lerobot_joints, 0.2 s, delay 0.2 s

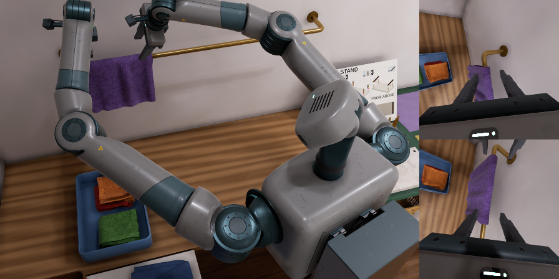R joints 114 -4 -91 54 -96 77 -18, 806 127 1361, 58 13 -81, 81 -24 54, 64. L joints 104 32 -72 61 73 -88 -77, 860 307 1362, 55 -2 -83, 81 -24 54, 64. Torso joints 807. Base. Camera -268 512 2099, 58 -36 -73, -52 -85 0
{"right_j1.pos": 114.1, "right_j2.pos": -4.0, "right_j3.pos": -91.0, "right_j4.pos": 54.3, "right_j5.pos": -95.7, "right_j6.pos": 76.6, "right_j7.pos": -17.7, "right_grip.pos": 50, "left_j1.pos": 104.2, "left_j2.pos": 31.7, "left_j3.pos": -72.0, "left_j4.pos": 61.2, "left_j5.pos": 73.2, "left_j6.pos": -87.7, "left_j7.pos": -76.9, "left_grip.pos": 50, "t1.pos": 806.8, "forward.pos": 0.0, "left.pos": 0.0, "turn_left.pos": 0.0}

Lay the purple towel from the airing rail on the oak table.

{"right_j1.pos": 112.9, "right_j2.pos": -3.6, "right_j3.pos": -91.6, "right_j4.pos": 54.3, "right_j5.pos": -96.4, "right_j6.pos": 75.4, "right_j7.pos": -18.0, "right_grip.pos": 50, "left_j1.pos": 103.0, "left_j2.pos": 31.0, "left_j3.pos": -72.3, "left_j4.pos": 60.5, "left_j5.pos": 72.4, "left_j6.pos": -86.3, "left_j7.pos": -77.0, "left_grip.pos": 50, "t1.pos": 806.7, "forward.pos": -0.1, "left.pos": 0.1, "turn_left.pos": 0.0}
